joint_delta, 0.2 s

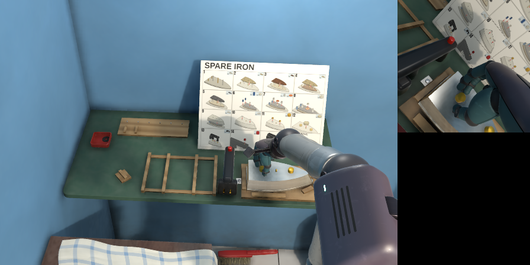R joints 31 5 -1 116 7 22 -11, 452 -208 920, -1 0 -100, 90 -44 0, 26, tips 15 27 124, 24 67 125, 7 68 125, -10 40 66, -22 40 59. Torso joints 545. Base. Camera -202 623 2014, 56 -48 -67, -66 -75 0

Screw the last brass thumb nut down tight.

R663522616476745567091501t500499499i500501500r500500500l500500500 B500500500
